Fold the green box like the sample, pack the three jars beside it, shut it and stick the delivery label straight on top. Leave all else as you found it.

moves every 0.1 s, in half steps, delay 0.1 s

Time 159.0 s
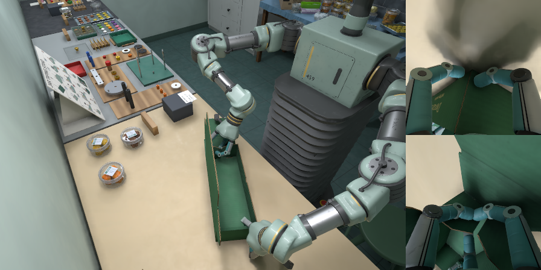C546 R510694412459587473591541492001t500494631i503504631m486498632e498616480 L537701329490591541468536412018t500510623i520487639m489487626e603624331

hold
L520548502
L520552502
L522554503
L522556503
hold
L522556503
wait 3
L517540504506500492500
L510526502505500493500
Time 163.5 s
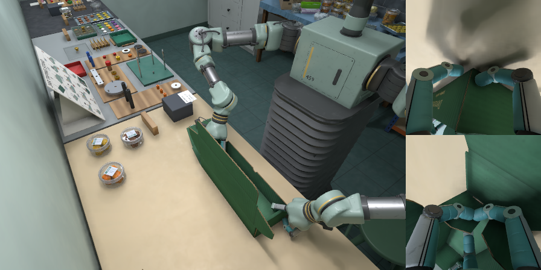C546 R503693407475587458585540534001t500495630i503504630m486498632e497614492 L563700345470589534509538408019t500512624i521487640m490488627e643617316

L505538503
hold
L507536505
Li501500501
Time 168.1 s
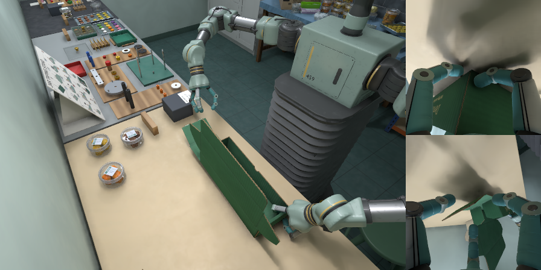C546 R498674457516578439572448453067t500459643i536521644m464521643e518615555 L563701345469588537509542410018t500510623i521486640m491487627e644618317

L500492500t500502501i502499504m498499500
L500490500t500504501i503498505m497499500
L501490498t500504501i504497504m497499500
L502490501t500516507i514493504m486495504
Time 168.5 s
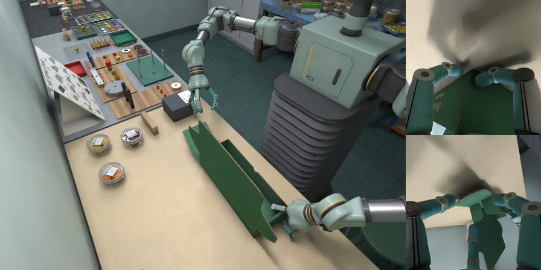C546 R498674457516578439572448453067t500459643i536521644m464521643e518615555 L562700345469588537509541409024t500514623i522485644m488486627e644618316

L503490502t500519508i520491503m483494506
L502490501t500515508i522490502m485498506
Li519492500m493501503
Li510496499
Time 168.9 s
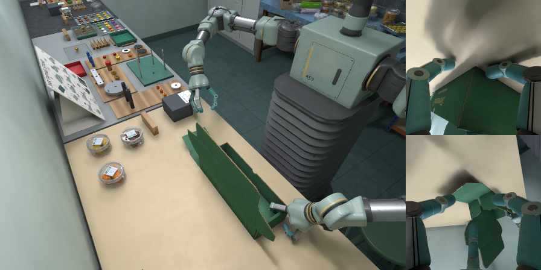C546 R498674457516578439572448453067t500459643i536521644m464521643e518615555 L563699345469588537509542410060t500532632i542475647m472482633e645617316

Lt500501501i497502499
Li490505500
Li489506497
Li491505495
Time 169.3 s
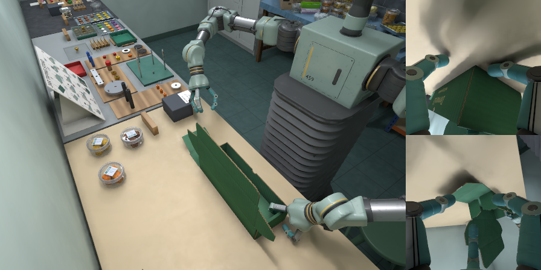C546 R498674457516578439572448453067t500459643i536521644m464521643e518615555 L563699345469588537509542410060t500533634i542476646m471483633e645617316

Lt500498498i493504493
Lt500499500i494503492
Lt500498499i494503492
L503496502t500500502i499500499m497498505
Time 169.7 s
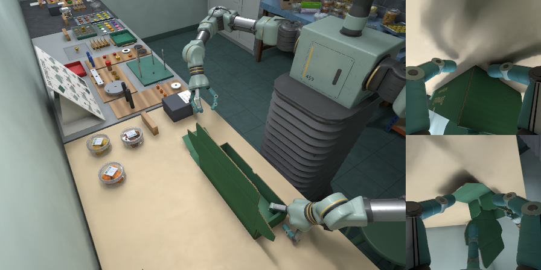C546 R498674457516578439572448453067t500459643i536521644m464521643e518615555 L563699345469588537509542410052t500532633i532482638m472483633e645617316

L503476502t500506509i509495510m489494513
L504444501t500521513i514492509m485492511
L504418501t500524510i518490507m482490507
R502498501e495500497 L503402502t500518505e514448498
